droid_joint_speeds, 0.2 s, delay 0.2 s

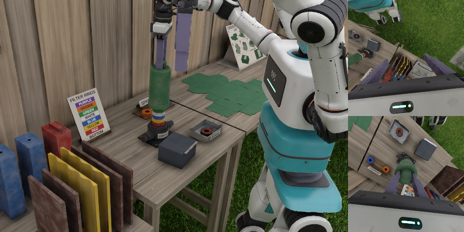R joints 123 45 -107 82 -69 100 -134, 500 -295 345, 1 0 -100, 18 98 0, 41. L joints 154 17 -138 50 -33 115 -160, 448 240 573, 0 0 -100, 0 100 0, 128. Torso joints 400. Base. Camera 477 962 822, -3 -87 -49, -100 0 6

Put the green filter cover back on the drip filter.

[-0.32, 0.11, 0.11, 0.18, -0.23, -0.18, -0.52, 0.76, 0.01, 0.01, 0.00, 0.02, 0.00, 0.00, 0.00, 0.00, 0.000, 0.000, 0.000, 0.00]
